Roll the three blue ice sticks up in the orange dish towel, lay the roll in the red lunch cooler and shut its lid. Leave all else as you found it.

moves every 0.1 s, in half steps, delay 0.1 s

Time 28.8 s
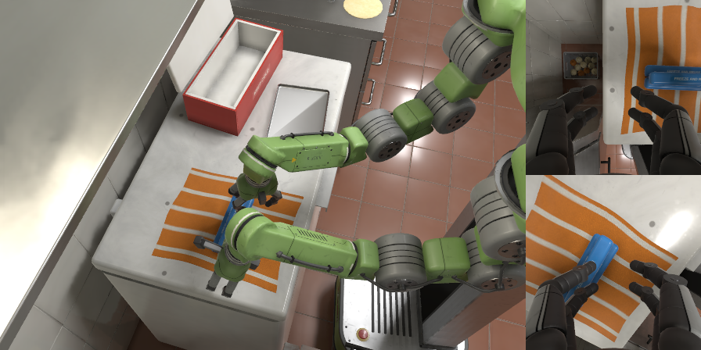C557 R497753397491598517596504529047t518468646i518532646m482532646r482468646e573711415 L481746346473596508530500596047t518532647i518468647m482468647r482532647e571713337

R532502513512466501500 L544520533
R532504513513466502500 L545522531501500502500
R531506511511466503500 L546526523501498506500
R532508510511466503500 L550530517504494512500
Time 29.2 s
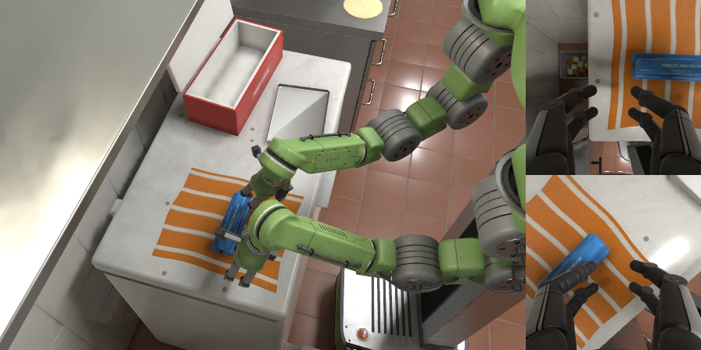C557 R504753400484596523585502553047t518468646i518532646m482532646r482468646e582714417 L490751353470595509530500596047t518532647i518468647m482468647r482532647e581718338

R532510510509466504500 L550530510505492513500
R534512509506466508500 L549530504505492513500
R533514507505466509500 L543528500505492513500
R533518507505466506500 L534526500504494512500
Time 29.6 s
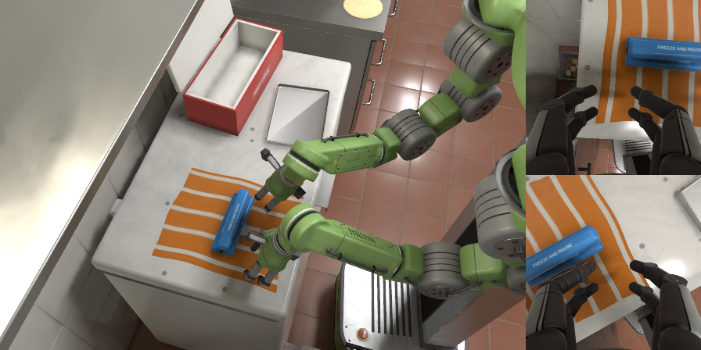C557 R510755402474594523568501573047t518468646i518532646m482532646r482468646e593719421 L500758355461592510524500597047t518532647i518468647m482468647r482532647e597724336

R533518507505466506500 L522522500502496508500
R532520506506466508500 L512518501
R530520505506468508500 L506516499
R527522504505470506500 L504516500
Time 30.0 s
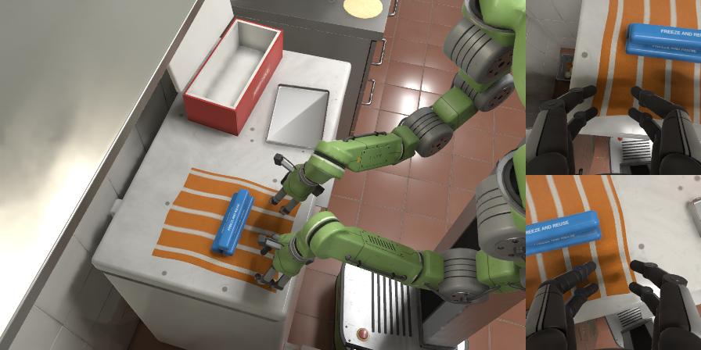C557 R517759403463591519547501588047t518468646i518532646m482532646r482468646e605723427 L505763355455589510521500598047t518532647i518468647m482468647r482532647e606727335

R520526503503482505500 L503516501
R512528501501494502500 L502516499
R504528500 L502516499
R502526499 L500514500
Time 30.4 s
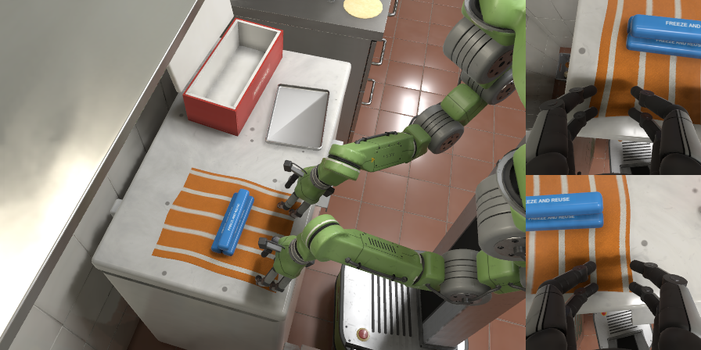C557 R521765404457589516534500594047t518468646i518532646m482532646r482468646e612727431 L506766355455589510521500598047t518532647i518468647m482468647r482532647e607728334

R503516501 L500508500
hold
R503502501
L503500501
